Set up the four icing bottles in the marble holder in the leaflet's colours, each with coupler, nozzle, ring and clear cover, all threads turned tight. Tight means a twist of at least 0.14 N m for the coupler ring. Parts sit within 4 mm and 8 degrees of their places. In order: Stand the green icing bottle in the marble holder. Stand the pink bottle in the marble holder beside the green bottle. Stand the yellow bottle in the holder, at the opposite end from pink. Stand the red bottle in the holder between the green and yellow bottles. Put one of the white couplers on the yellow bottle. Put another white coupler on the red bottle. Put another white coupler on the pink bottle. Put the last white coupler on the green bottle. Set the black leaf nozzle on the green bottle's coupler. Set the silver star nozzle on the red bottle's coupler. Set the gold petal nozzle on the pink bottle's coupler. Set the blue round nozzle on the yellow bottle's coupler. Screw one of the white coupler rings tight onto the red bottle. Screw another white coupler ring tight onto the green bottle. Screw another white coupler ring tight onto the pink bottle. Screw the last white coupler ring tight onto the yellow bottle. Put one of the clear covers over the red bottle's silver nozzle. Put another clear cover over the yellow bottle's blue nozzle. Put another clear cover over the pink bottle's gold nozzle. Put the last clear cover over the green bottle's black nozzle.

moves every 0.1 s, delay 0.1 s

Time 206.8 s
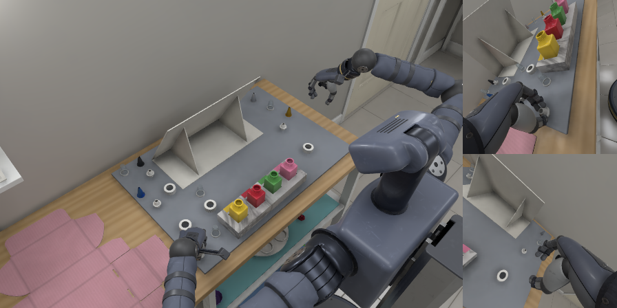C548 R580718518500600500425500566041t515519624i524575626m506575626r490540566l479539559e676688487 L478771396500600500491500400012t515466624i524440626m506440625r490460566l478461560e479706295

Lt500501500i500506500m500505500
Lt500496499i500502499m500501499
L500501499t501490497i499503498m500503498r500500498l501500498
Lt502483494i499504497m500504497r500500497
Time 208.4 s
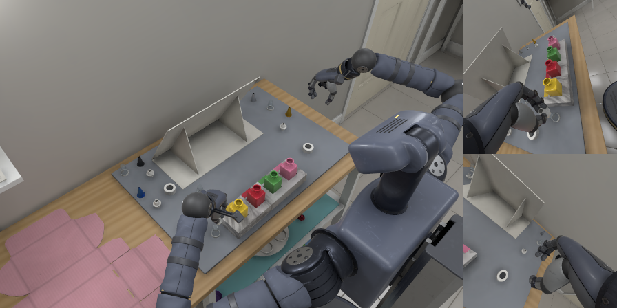C548 R580718518500600500425500566041t515519624i524575626m506575626r490540566l479539559e676688487 L494744414500600500470500405007t515464624i523442625m506441625r490459557l478459551e471719314

L532484534500508500500r500498499l500499500
L528490530500509500500t501490497i499506498
L518500519500508500500t501492498i499505499m500506498
L509507508501506500500
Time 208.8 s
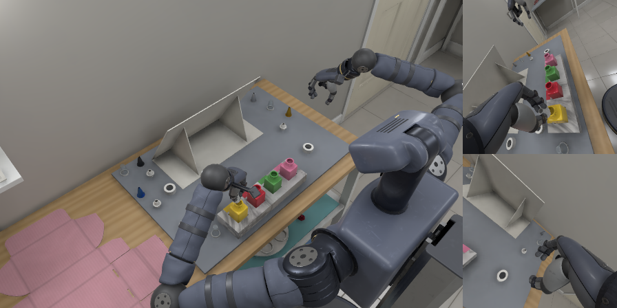C548 R580718519500600500425500566041t515519624i524575626m506575626r490540566l479539559e676688487 L507738428500600500457499409007t515464624i524442625m506441625r490457556l478458551e467725340

L503505502501503499500i499505498
Lm500505497
hold
hold
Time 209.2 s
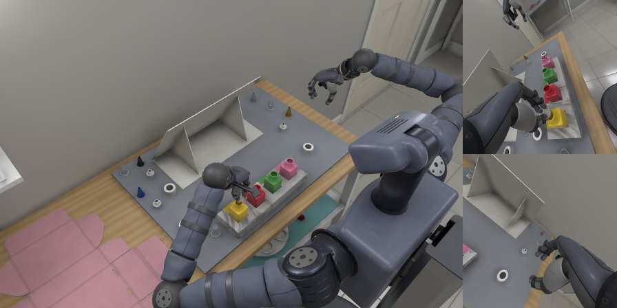C548 R580718518500600500425500566041t515519624i524575626m506575626r490540566l479539559e676688487 L508740429500600500454500411008t515465624i523442625m506442625r490457556l478458551e468727343

L500505499503500502500
L500509498505500503500
L500511498504500502500
L499512498502500501500
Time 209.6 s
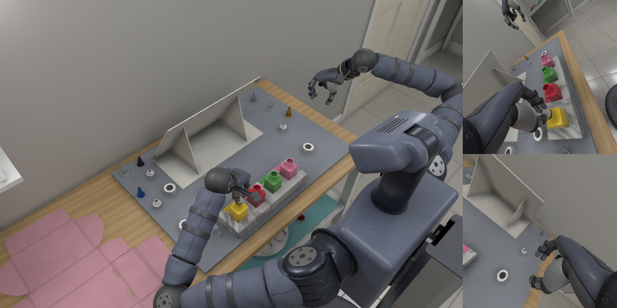C548 R580718518500600500425500566041t515519624i524575626m506575626r490540566l479539559e676688487 L508743429497600505454503411008t515465624i524442625m506442625r490457556l478458551e469729339

L500511499
L500508500
L500504500
L500502500
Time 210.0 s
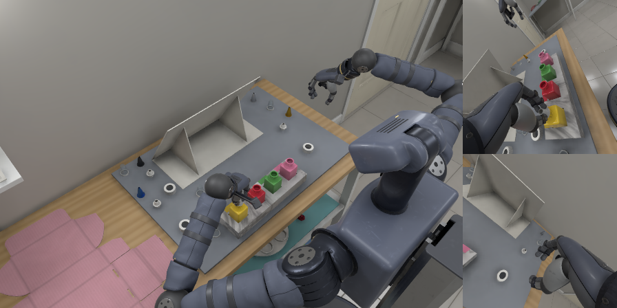C548 R580718518500600500425500566041t515519624i524575626m506575626r490540566l479539559e676688487 L508747429497600506454504411008t515465624i524442625m506442625r490457556l478458551e469730337

Lt501489497
L500502500500500500500t501487496m500506498
Lt501490497m500505498
Lt500497499i500501499m500502499
Lt500501500i500499500m500499500
Lt500502500i500498500m500498500
L499500500t500503500i500497500m500497500
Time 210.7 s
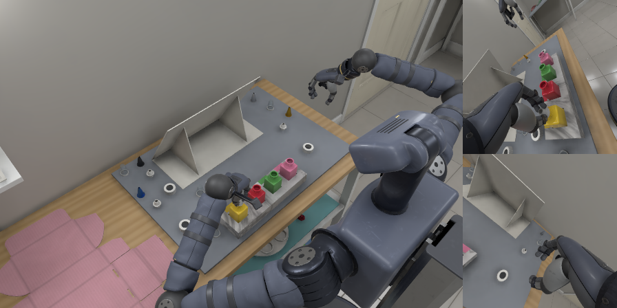C548 R580718518500600500425500566041t515519624i524575626m506575626r490540566l479539559e676688487 L508747429497600506454504411010t515466624i524441625m506441625r490457556l478458551e469730337

L499495500t500504500i500495500m500495500
L498488500t500508500i500491500m500492500r500502504l501502503
L489482503499497500500m500494500r500501503l500501503
L476482506499495499500r500502506l500501504
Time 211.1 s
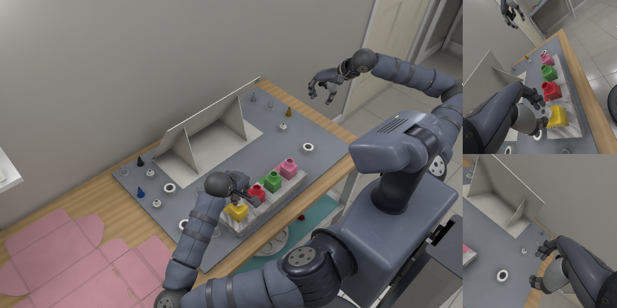C548 R580718518500600500425500566041t515519624i524575626m506575626r490540566l479539559e676688487 L506742429497600505456503411026t514474624i524433625m506433625r490458559l478459553e468728339

L462492509499495499500r500500504
L452503511499495499500r500500504
L449510512499496500500r500500502l500500502
L449513512499496500500r500500502
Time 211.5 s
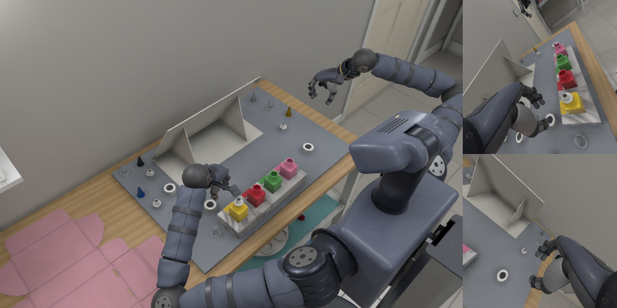C548 R580718518500600500425500566041t515519624i524575626m506575626r490540566l479539559e676688487 L490742433498600504461503408028t514475624i524431625m506432625r490459563l478460556e468726338

L450514512500496500500r500500502
L450514511500495500500l501500501
L449514511499495500500r500501501
L449514512499496500500r500501501
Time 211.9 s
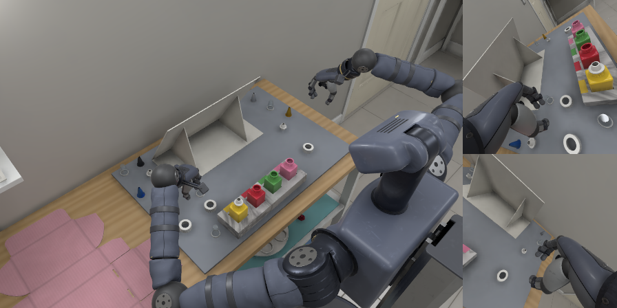C548 R580718518500600500425500566041t515519624i524575626m506575626r490540566l479539559e676688487 L464748438499600502468502405029t514475624i524431625m506432625r490459566l478460558e468727342

L451516512499496501500l500501501
L453517511499496501500
L458520510499495500500
L466523508500495500500l501500501
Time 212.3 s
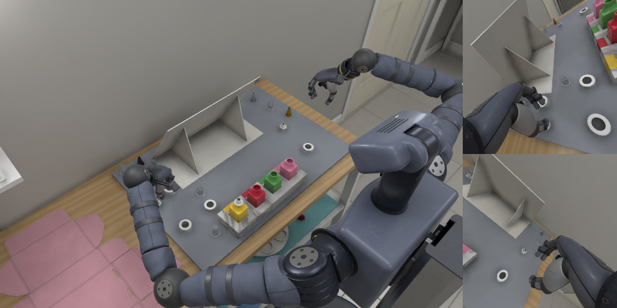C548 R580718518500600500425500566041t515519624i524575626m506575626r490540566l479539559e676688487 L446755442500600500473500404029t514475624i524431625m506432625r490460566l478461559e468726349

L479521505500496501500
L491515502500497501500
L499508500
L500502500
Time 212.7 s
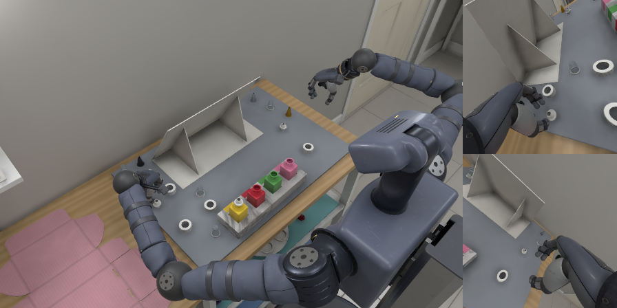C548 R580718518500600500425500566041t515519624i524575626m506575626r490540566l479539559e676688487 L438763444500600500478500402029t514475624i524431625m506432625r490460566l479460559e469728354

hold
hold
L501504500t501498500i500502500m500501500
L501509500t501496499i500501500r500500499
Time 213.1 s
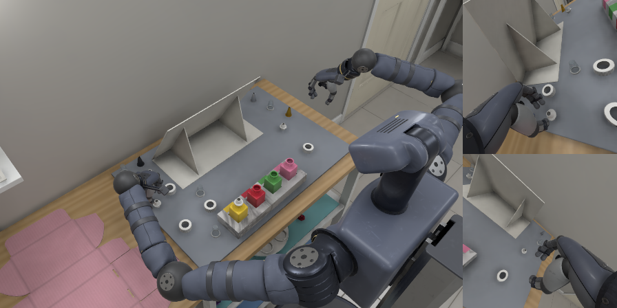C548 R580718518500600500425500566041t515519624i524575626m506575626r490540566l479539559e676688487 L438763444500600500479500402028t514475624i524431625m506432625r490460566l479460559e469728354

L500514501t500498500i500501500m500501500r500500499
L500516501t500497499m500501499e500502501
L500515500499500500500t501492499i499503500m500504499r500500498l500500498
L500510499t500499500i500499500m500501500r500500501l500501500
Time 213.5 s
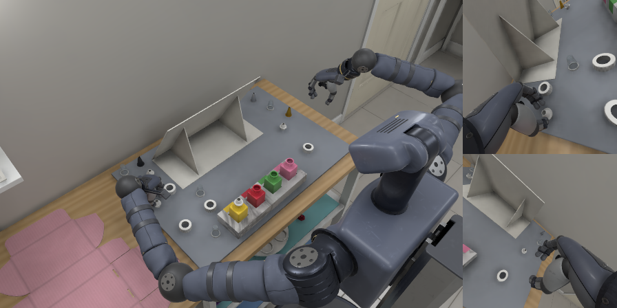C548 R580718518500600500425500566041t515519624i524575626m506575626r490540566l479539559e676688487 L438769444500600500478500402023t515471624i524433625m506434624r490460566l479460559e469729354

L501505500t500496499i500502500m500502500r500500499l500500499
Lt499505501i500500501m500498501r500500501l500500501
L500500500
hold
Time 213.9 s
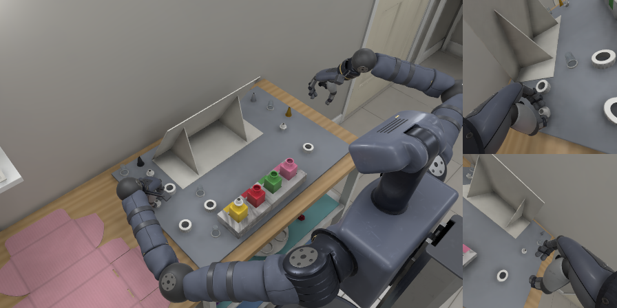C548 R580718518500600500425500566041t515519624i524575626m506575626r490540566l479539559e676688487 L438771444500600499478499402021t515470624i523434626m506434625r490460565l479461559e470730354

Lt500497500i500505499m500504500
Lt500495500i500507499m500505500
Lm500505500
Lt500496500i500504500m500505500
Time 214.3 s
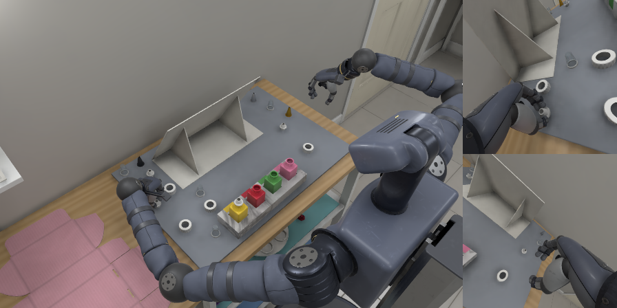C548 R580718518500600500425500566041t515519624i524575626m506575626r490540566l479539559e676688487 L438771444500600499478499402015t515468624i523439625m506438625r490460566l479461559e470730354

Lt500499500i500503500m500501500
Lt500501500i500504500
Lt500498499i500499500m500502499
Lt501492498i500501499m500504498r500500499l500500499
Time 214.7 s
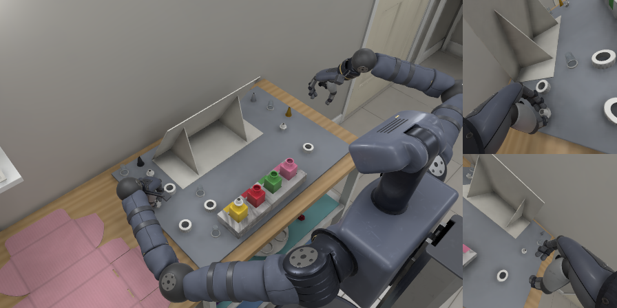C548 R580718518500600500425500566041t515519624i524575626m506575626r490540566l479539559e676688487 L438771444500600499478499402013t515469624i524442625m506439625r490460566l479461559e470730354

Lt501488497i499503499m500506498r500500497l500500497
Lt501494499i499503499m500502499
L500499500i499505499m500502500r500500497l501499497
L500494500t501494498i499506498m500503499r500500497
